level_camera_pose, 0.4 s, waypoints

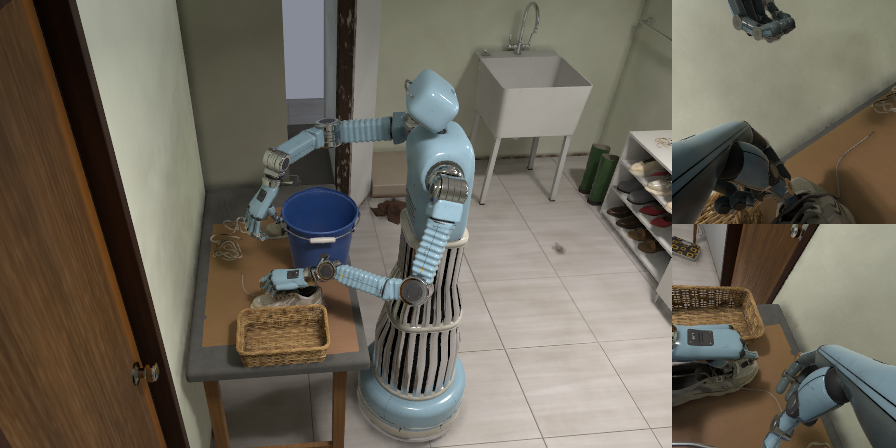R -202 1190 1534, 38 87 33, -66 50 -56, 60, tips 16 50 128, 25 128 127, 6 127 127, -11 128 123, -27 131 106. L -196 1383 1420, -21 97 16, 98 21 1, 5, tips 17 -68 127, 16 -109 127, 7 -70 81, -9 -63 72, -21 -60 63. Camera 1477, 1 61 79, 100 -1 0
R449798633538587533434550444060t500500500i500500500m500500500r500500500l500500500 L451846605479597516598521501005t500500500i500500500m500500500r500500500l500500500

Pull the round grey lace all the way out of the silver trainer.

Rm500501500l500501500 L450848605476596515597524501004t499499500m500501500l501500500
